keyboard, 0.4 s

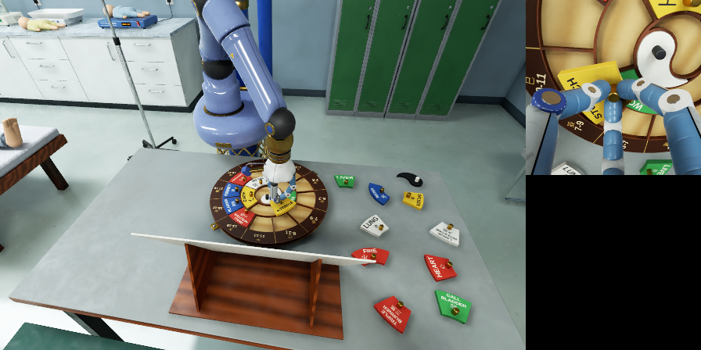R 28 581 574, -1 100 2, 36 -2 93, 7, tips 0 -12 146, 10 6 146, -9 5 146. Base. Camera 659, -2 65 76, 100 3 0

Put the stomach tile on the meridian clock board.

> d48 f13 w1 q11 x7
